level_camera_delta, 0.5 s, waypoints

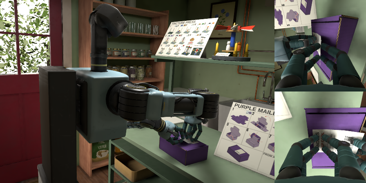R 295 428 1071, 0 100 0, -86 0 -50, 7, tips 19 -11 131, 19 12 131, -19 12 131, -19 -11 131. L 222 414 1029, 72 54 43, -47 84 -27, 0, tips 19 7 130, 19 -7 131, -19 -8 131, -19 7 132. Base. Camera 518, 1 18 98, 100 -4 0

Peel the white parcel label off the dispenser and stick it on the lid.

R501504500500500500503t500497501i500500500m500500500r500496502 L501500501500500500530t500520500i500488500m500488500r500520498 B500500500
